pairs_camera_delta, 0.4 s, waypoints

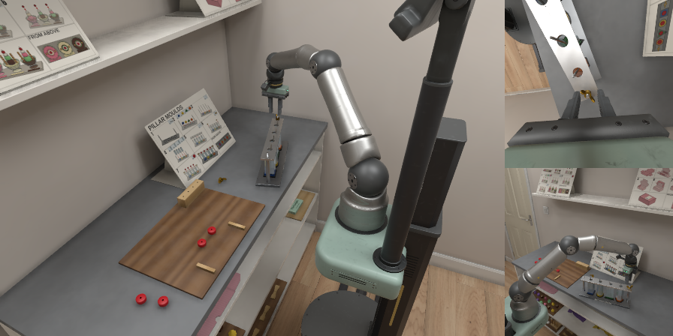R 104 -259 1536, 4 82 57, -88 -24 41, 32. Camera 1671, -5 -82 -57

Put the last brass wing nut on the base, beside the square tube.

position x=-94 y=+74 z=-82 rotation rx=+3.3 ry=-24.1 rz=-13.6 grip=+25
